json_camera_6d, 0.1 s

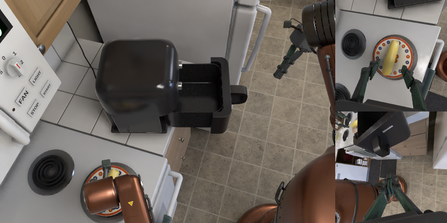R 425 -145 1089, -40 76 52, -4 -58 81, 0. L -204 270 953, -15 25 96, 94 34 6, 72. Camera 1066, -7 -48 -87
{"right": {"position": [0.425, -0.145, 1.089], "rotation": [-0.917, -0.306, -0.257, -0.035, -0.579, 0.815], "gripper": 0.000}, "left": {"position": [-0.204, 0.270, 0.953], "rotation": [0.314, -0.907, 0.282, 0.937, 0.343, 0.060], "gripper": 0.072}}

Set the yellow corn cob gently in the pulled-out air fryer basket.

{"right": {"position": [0.425, -0.145, 1.088], "rotation": [-0.917, -0.306, -0.255, -0.033, -0.579, 0.815], "gripper": 0.000}, "left": {"position": [-0.208, 0.271, 0.962], "rotation": [0.355, -0.895, 0.271, 0.922, 0.383, 0.057], "gripper": 0.072}}
